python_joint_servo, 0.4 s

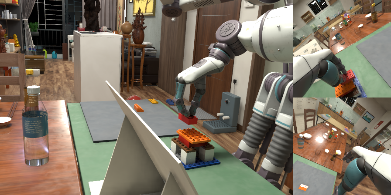R joints 74 47 -46 119 54 -101 53, 639 -187 513, 0 0 -100, 100 0 0, 119, tips 21 -14 152, 30 130 154, 6 130 155. L joints 34 67 -59 131 18 -73 80, 484 281 149, 1 -1 -100, -98 -20 0, 3, tips 21 -47 153, 33 -69 155, 9 -72 155. Torso joints 566. Camera 779 1088 398, -19 -95 -25, -98 18 5
right.servo_j([1.298, 0.814, -0.810, 2.078, 0.946, -1.765, 0.929])
right.gripper.move(0.119)
right.move_thumb(0.021, -0.014, 0.152)
right.move_index(0.030, 0.130, 0.154)
right.move_middle(0.006, 0.130, 0.155)
left.servo_j([0.601, 1.172, -1.025, 2.288, 0.321, -1.269, 1.388])
left.gripper.move(0.003)
left.move_thumb(0.021, -0.047, 0.153)
left.move_index(0.033, -0.069, 0.155)
left.move_middle(0.009, -0.072, 0.155)
torso.move(0.566)

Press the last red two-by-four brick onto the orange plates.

right.servo_j([1.298, 0.814, -0.810, 2.077, 0.945, -1.765, 0.928])
left.servo_j([0.549, 1.249, -1.016, 2.256, 0.312, -1.154, 1.400])
left.gripper.move(0.000)
left.move_thumb(0.022, -0.060, 0.149)
left.move_index(0.032, -0.062, 0.152)
left.move_middle(0.008, -0.066, 0.152)
